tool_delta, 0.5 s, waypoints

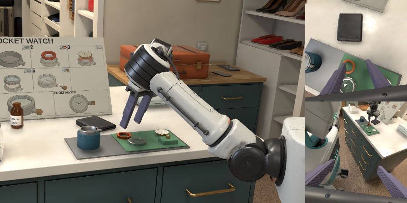R 668 237 1143, -75 66 7, 12 3 99, 128. L -36 470 1370, -28 94 20, 59 0 81, 60. Base. Camera 527, 2 28 96, 100 -7 0

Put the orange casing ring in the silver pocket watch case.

R500500500 L504474502496500510500 B500500500
